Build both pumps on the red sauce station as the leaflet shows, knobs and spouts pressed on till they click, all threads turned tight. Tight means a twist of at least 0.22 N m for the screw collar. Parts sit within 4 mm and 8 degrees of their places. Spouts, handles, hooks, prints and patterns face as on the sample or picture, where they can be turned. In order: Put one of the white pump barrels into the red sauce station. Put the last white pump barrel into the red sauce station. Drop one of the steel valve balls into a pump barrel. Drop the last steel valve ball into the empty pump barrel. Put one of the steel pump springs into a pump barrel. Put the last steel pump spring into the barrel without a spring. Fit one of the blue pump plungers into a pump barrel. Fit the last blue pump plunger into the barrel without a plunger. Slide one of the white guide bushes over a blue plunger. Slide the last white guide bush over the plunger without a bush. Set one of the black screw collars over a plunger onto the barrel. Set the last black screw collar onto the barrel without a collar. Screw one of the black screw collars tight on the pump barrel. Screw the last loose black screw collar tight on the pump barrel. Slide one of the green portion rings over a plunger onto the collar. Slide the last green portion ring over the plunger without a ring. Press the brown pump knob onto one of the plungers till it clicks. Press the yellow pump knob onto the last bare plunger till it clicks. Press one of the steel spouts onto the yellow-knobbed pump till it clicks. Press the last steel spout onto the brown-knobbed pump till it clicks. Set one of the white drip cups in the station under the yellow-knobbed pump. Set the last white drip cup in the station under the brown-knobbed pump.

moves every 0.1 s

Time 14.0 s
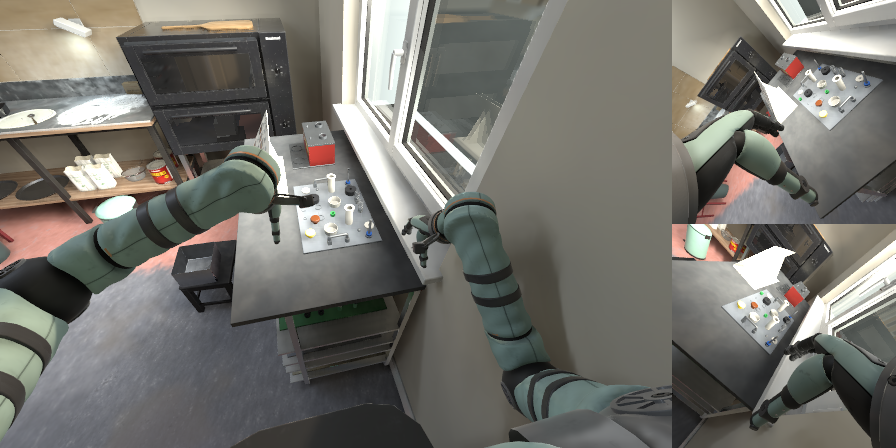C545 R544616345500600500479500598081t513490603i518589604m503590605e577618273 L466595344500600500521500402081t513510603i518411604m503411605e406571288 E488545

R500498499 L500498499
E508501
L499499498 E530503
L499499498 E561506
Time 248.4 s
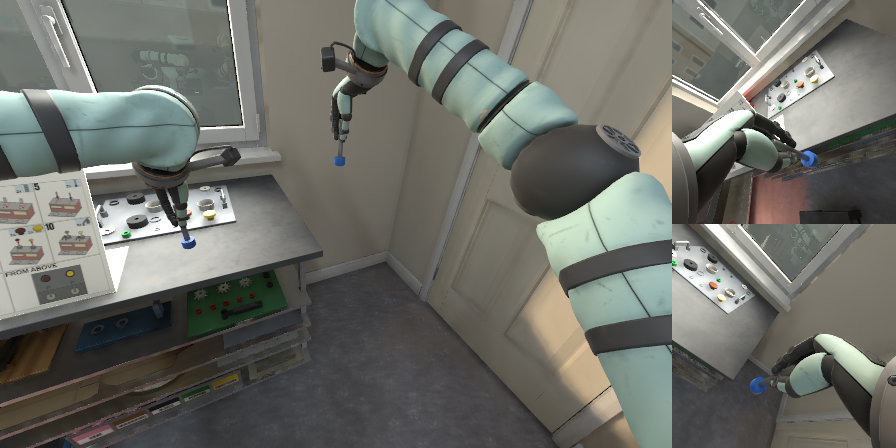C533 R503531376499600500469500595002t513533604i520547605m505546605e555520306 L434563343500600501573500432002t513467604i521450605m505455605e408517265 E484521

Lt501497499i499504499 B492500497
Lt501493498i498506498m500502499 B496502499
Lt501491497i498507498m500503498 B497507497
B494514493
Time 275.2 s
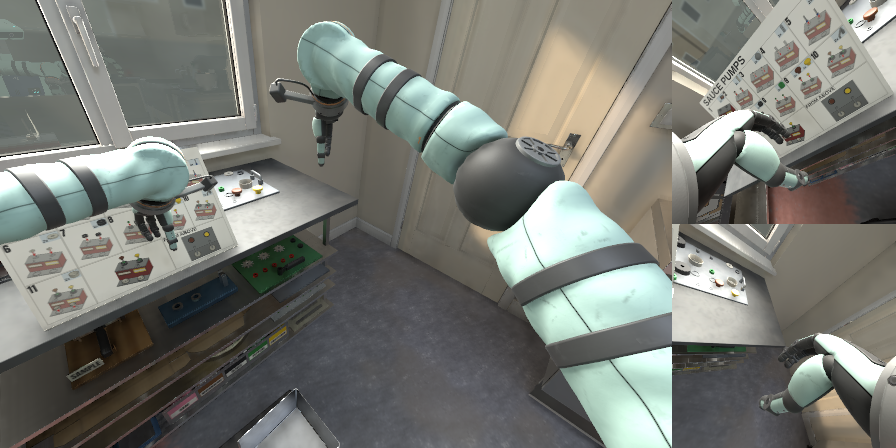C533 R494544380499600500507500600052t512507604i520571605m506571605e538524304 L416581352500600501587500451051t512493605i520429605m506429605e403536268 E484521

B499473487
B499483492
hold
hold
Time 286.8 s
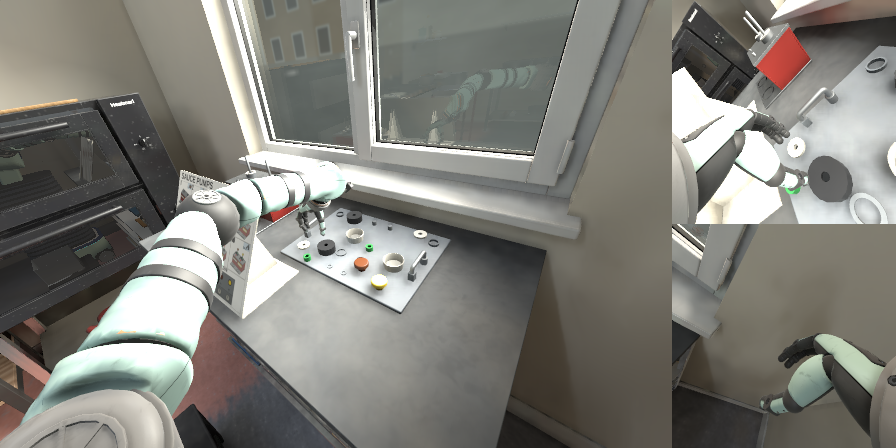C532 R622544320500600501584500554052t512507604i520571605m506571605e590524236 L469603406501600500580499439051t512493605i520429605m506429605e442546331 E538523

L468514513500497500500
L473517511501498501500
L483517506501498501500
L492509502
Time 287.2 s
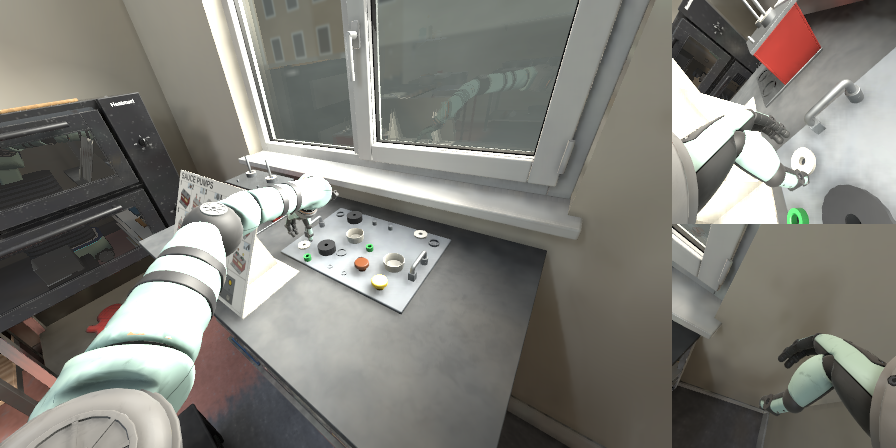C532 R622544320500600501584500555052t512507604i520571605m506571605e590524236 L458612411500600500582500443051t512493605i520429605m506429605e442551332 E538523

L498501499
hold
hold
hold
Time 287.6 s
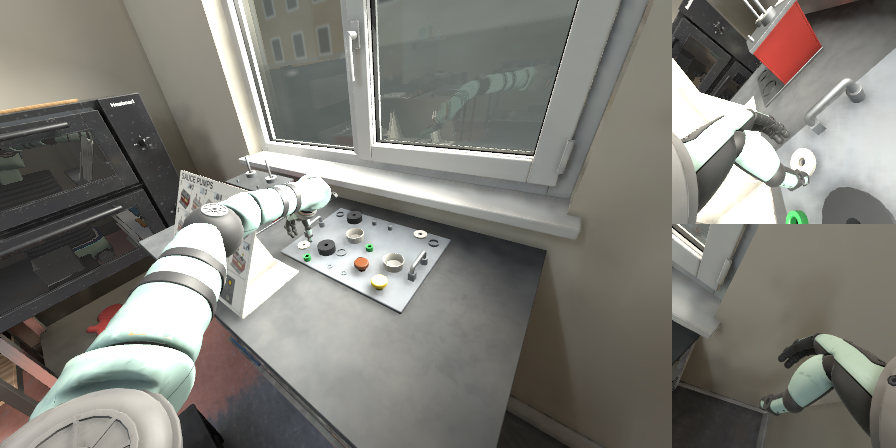C532 R622544320500600501584500554052t512507604i520571605m506571605e590524236 L458612411500600501582500443051t512493605i520429605m506429605e441552332 E538523

hold
hold
L501497497
hold
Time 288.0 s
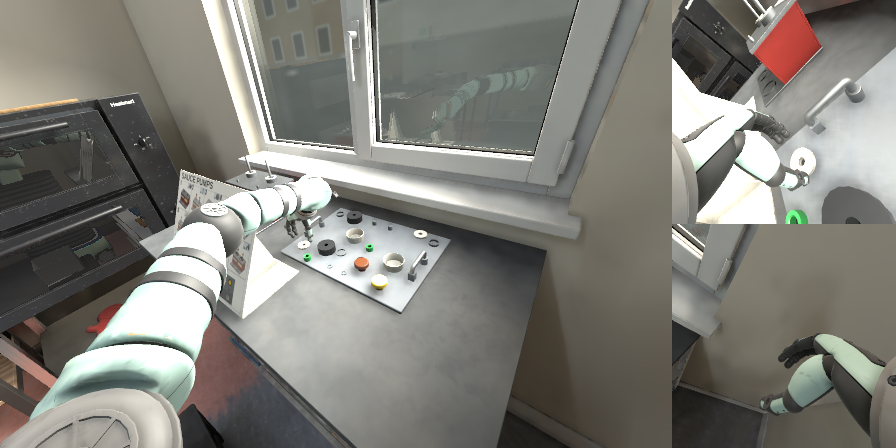C532 R622544320500600501584500554052t512507604i520571605m506571605e590524236 L458612411500600501582500443051t512493605i520429605m506429605e441552332 E538523

hold
hold
L500506496
L501514495
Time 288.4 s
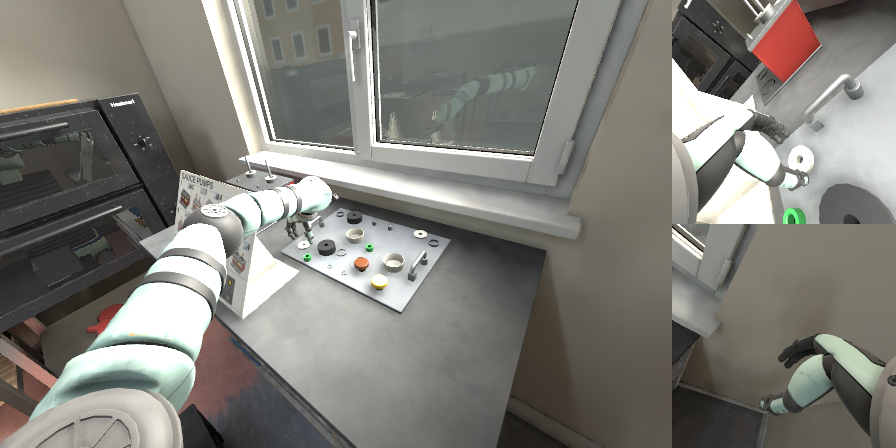C532 R622544320500600501584500554052t512507604i520571605m506571605e590524236 L458613411500600501582500443051t512493605i520429605m506429605e441552332 E538523

L500514496
L500510497t500499500i500503500m500503500
L500504497500499500500t500497500i500505500m500505500
L500500498i500505500m500505500
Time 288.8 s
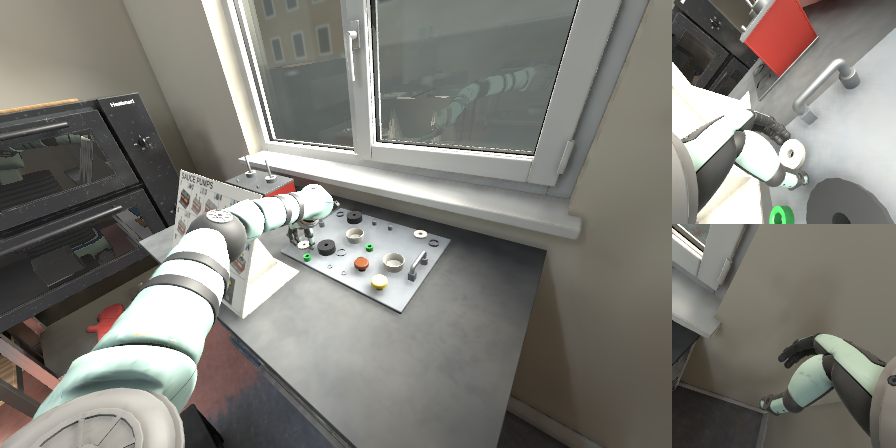C532 R622544320500600501584500554052t512507604i520571605m506571605e590524236 L458619410500600500582500443048t512492605i520431605m505431605e442555332 E538523

L500498498t500497500i500505500m500505500
L500498498500501500500t500497500i500505500m500505500
Lt500497500i500505500m500505500
Lt500496500i500505500m500505500
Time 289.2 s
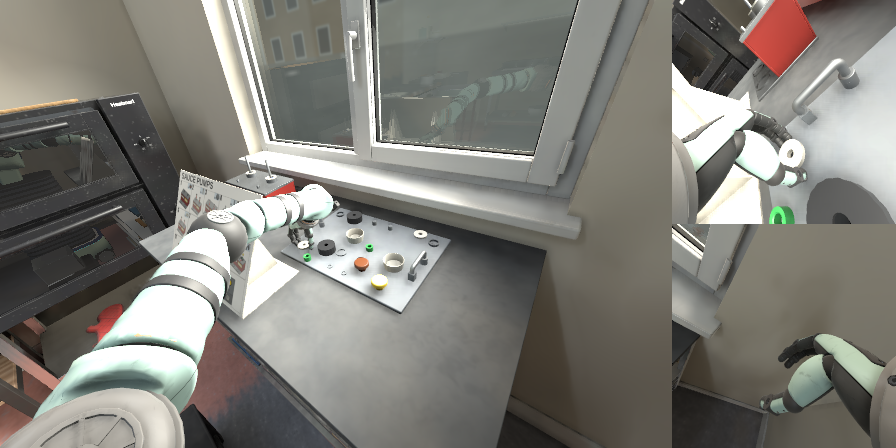C532 R622544320500600501584500554052t512507604i520571605m506571605e590524236 L458619410500600500582500443038t513488605i520438605m505437605e442555332 E538523

Lt500496500i500505500m500505500
Lt500495500i500505500m500505500
Lt500500499i499500500m500505500
Lt500495499i499502499m500502499
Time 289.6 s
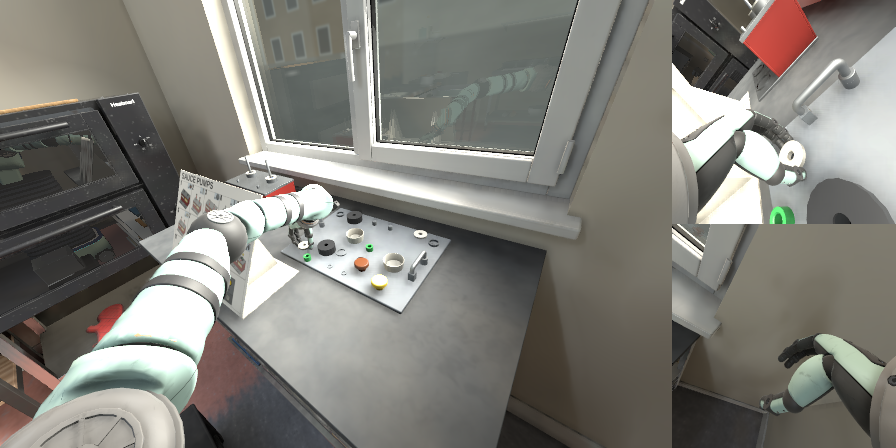C532 R622544320500600501584500554052t512507604i520571605m506571605e590524237 L458619410500600500582500443034t512487605i520441606m506440606e442555332 E538523

Lt501489498i499505499m500504498
Re496497502 Lt501482497i499508498m500507497e505503501
Re494492501 Lt501482496i499508498
Re494491501 Lt501482497i499509498m499508498
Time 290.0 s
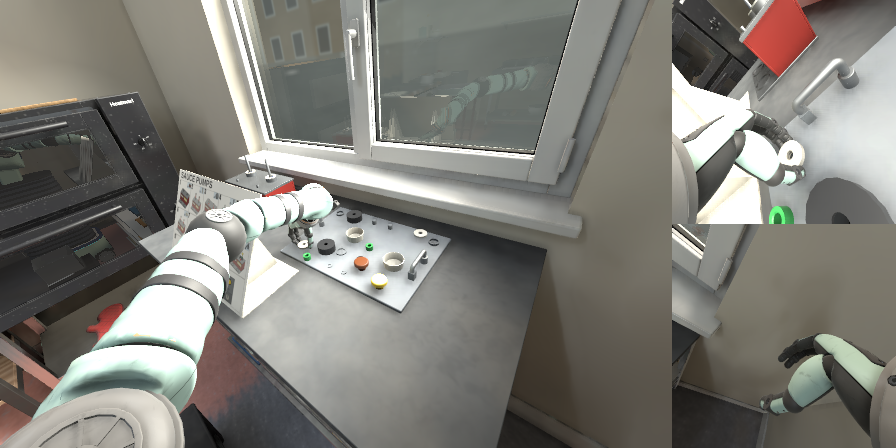C532 R622543320500600501584500554052t512507604i520571605m506571605e589521236 L458618410500600500582500443032t512485604i520441605m506440605e441554332 E538523

Re493490501
Re493491500
Lm500509497
hold
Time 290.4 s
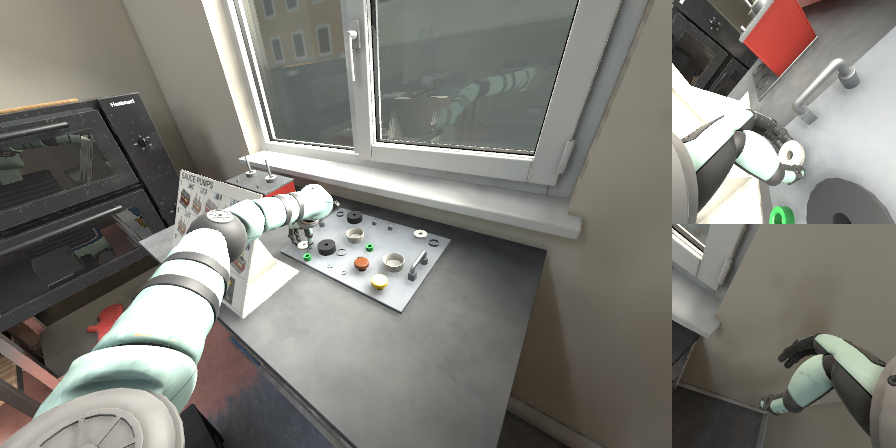C532 R622544320500600501584499554052t512507604i520571605m506571605e588517235 L458619410500600500582500443032t512485605i520441605m505440605e442555332 E538523

hold
R509509496 L500486498
R518520495500499500500 L502474497
R524532494500498500500 L512469491
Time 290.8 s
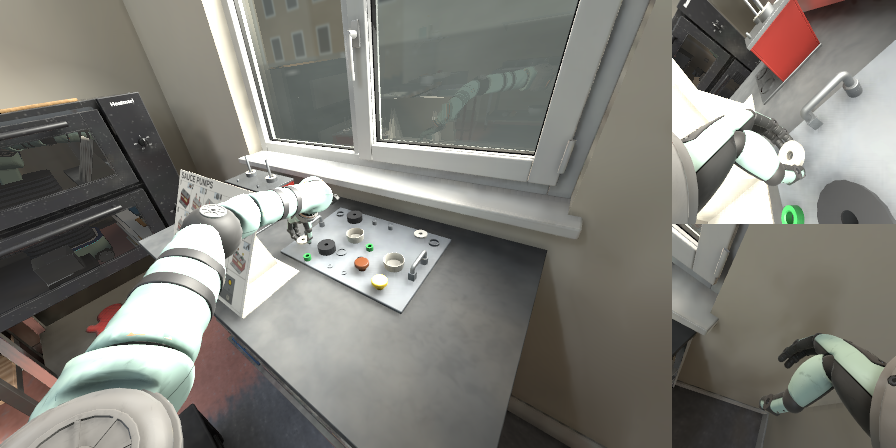C532 R626548320500600501584500555052t512507604i520571605m506571605e591520234 L459614410500600500582500443032t512485605i520441605m505440605e441552331 E538523

R526542494e514521497 L521469485
R524548494501498500500e515522496 L524475484500501500500
R518550496e513525497 L524483485500503500500
R512551496500498500500e511527500 L524487485500509500500
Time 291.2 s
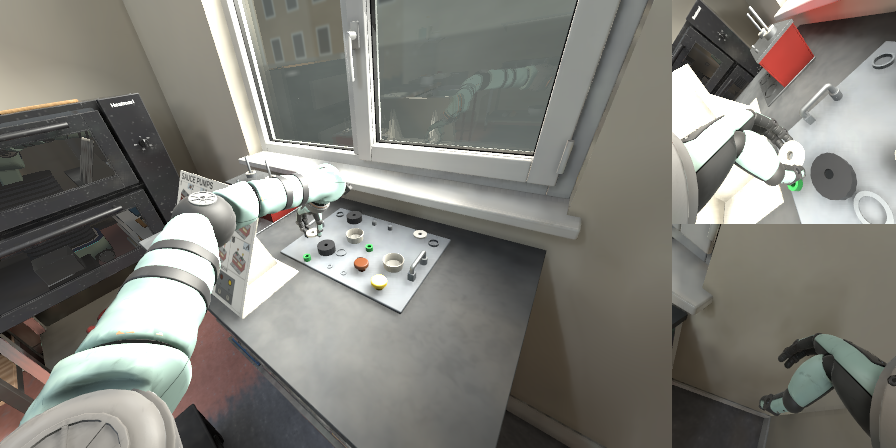C532 R637572318500600501582500557052t512507604i520571605m506571605e597529231 L469603404500600501580500440032t512485605i520442605m505440605e440546331 E538523

R507550497500498500500e508525501 L523488485500513499500
R504541497 L523488485500512499500e500491499
R501530497500499500500 L523489484499510500500
R500515498 L530486481499511500500
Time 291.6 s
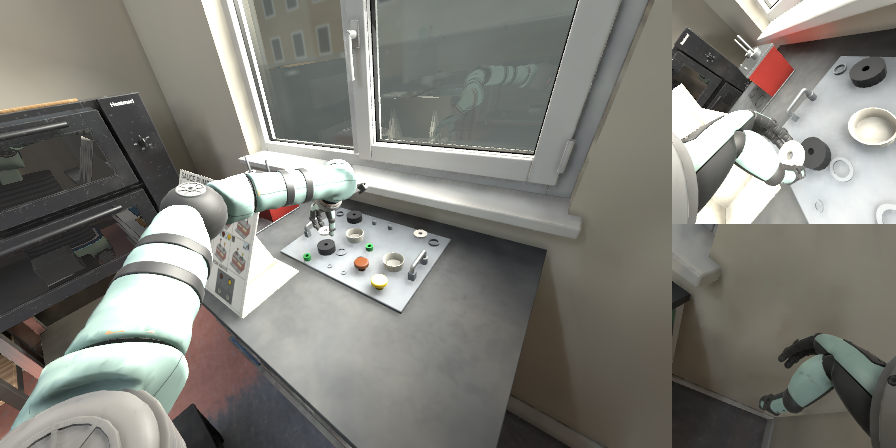C532 R638589318500600500581500559052t512507604i520571605m506571605e600537231 L480599397501600500567500426032t512485605i520442605m505440605e438542330 E538523

L537484477500512500500
L541483475500512500500
L543482474500513500500
L544482473500513500500
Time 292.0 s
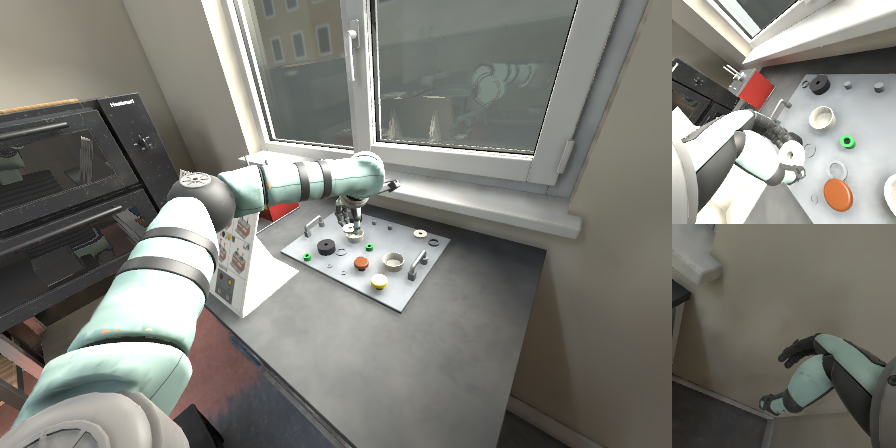C532 R638589318500600500581500559052t512507604i520571605m506571605e600537231 L499592386500600501552501414032t512485605i520442605m505440605e443538331 E538523

L544482473499513500500
L544482474499513499500
L543482474500513499500
L543482473500513500500
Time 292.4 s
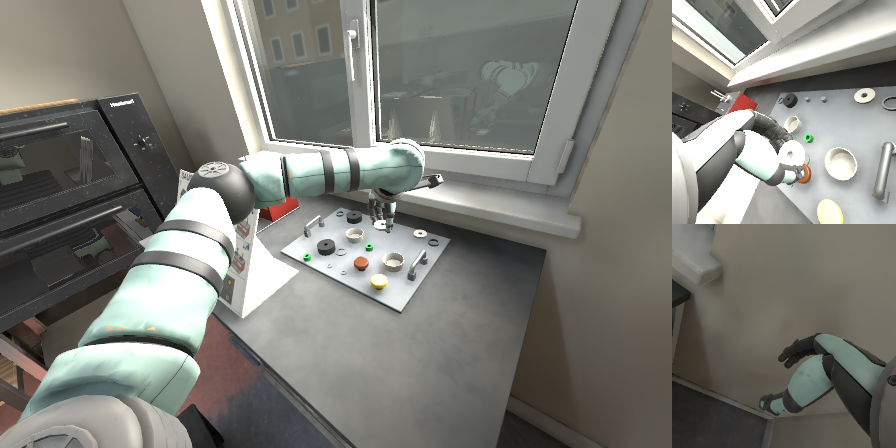C532 R638589318500600501581500559052t512507604i520571605m506571605e600537231 L518585375501600500534500406032t512485605i520442605m505440605e451535330 E538523

L543482474500513500500
L544482474500513500500
L544482473500513500500
L543482474500513499500
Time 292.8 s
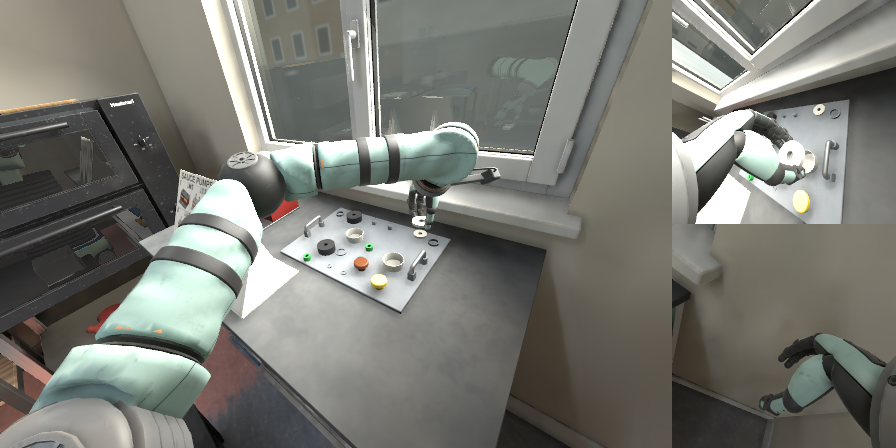C532 R638589318500600501581500559052t512507604i520571605m506571605e600537231 L537577364500600500514500401032t512485605i520442605m505440605e464533329 E538523

L542482474500513499500
L542482474500513500500
L540483475500512500500
L533486479500510499500
